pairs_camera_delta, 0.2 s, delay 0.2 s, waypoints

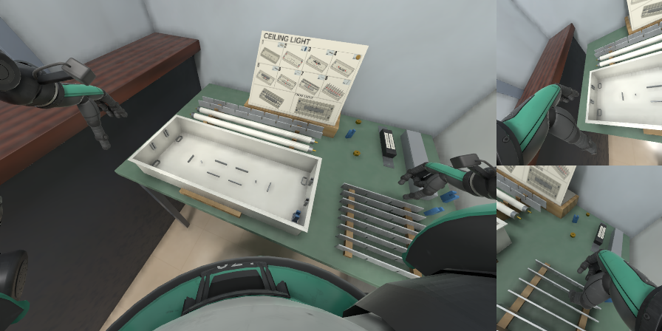R 464 68 488, -25 59 77, 34 -69 64, 24, tips 15 20 124, 15 74 125, 6 44 74, -10 40 66, -21 39 59. L -341 -96 419, -1 59 81, 13 80 -58, 96, tips 15 12 123, 21 -106 124, 4 -106 125, -13 -107 122, -28 -104 102. Base. Head -7 51. Camera 557, 1 -59 -81

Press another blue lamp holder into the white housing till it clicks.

R: position x=+96 y=+30 z=-4 rotation rx=+3.8 ry=+20.1 rz=+26.5 grip=-1 thumb thumb_x=+0 thumb_y=+0 thumb_z=+0 index index_x=+0 index_y=+0 index_z=+1 middle middle_x=+0 middle_y=+0 middle_z=+0 ring ring_x=+0 ring_y=+0 ring_z=+0 little little_x=+0 little_y=+0 little_z=+0 | L: position x=+0 y=+0 z=+1 rotation rx=-0.1 ry=+0.0 rz=+0.0 | base forward=+0 left=+0 turn_left=+0.0
